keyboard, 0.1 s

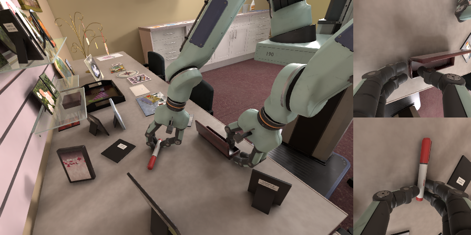R -86 420 448, -33 94 5, -93 -33 14, 9, tips 0 5 168, 15 37 181, -15 37 181. L 156 399 376, -21 91 36, -46 -42 78, 23, tips 0 24 176, 15 -22 178, -15 -22 178. Camera 434, -5 56 83, 100 9 0

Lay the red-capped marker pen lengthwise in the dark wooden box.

R> d3 r13 w1 x9 L> f1 x8 thumb 0 -1 0 index 0 1 0 middle 0 1 0
